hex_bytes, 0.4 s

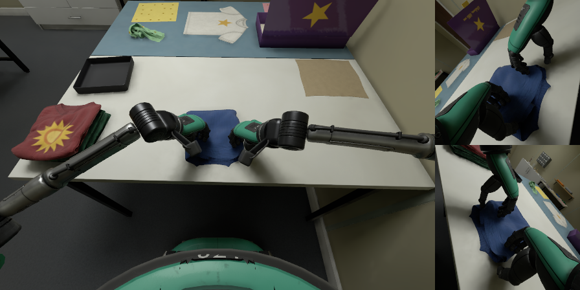R 73 484 291, 0 100 0, -60 0 80, 43, tips 15 17 124, 21 76 125, 4 75 125, -12 75 122, -28 76 109. L -63 482 312, 0 100 0, -60 0 -80, 43, tips 15 -17 124, 21 -76 125, 4 -75 125, -12 -74 122, -27 -77 109. Base. Head 0 51. Camera 1298, 0 84 54, 100 0 0

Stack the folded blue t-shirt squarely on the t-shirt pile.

80A7DA7F88117E980090B8008008008008008008008008008008008008008008008098367F78008008008F9800800800800800800800800800800800800800800800800800800800800
